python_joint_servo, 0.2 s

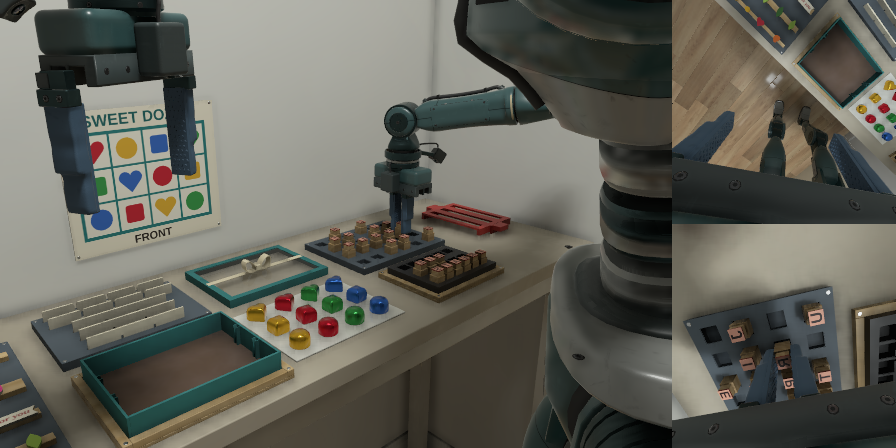R joints -10 56 3 87 56 -80 -65, 332 -525 39, 0 0 -100, -87 49 0, 17. L joints 88 47 -83 120 -89 95 -107, 384 162 295, 0 0 -100, 0 -100 0, 110. Torso joints 508. Base. Camera 91 515 398, 32 -89 -32, -94 -34 -1
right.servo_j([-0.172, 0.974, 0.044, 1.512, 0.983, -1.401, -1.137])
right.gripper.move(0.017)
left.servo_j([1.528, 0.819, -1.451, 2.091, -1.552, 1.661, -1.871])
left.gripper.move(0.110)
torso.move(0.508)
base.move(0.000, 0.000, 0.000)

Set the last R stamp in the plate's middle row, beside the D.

right.servo_j([-0.234, 1.020, 0.115, 1.604, 1.026, -1.451, -1.094])
right.gripper.move(0.000)
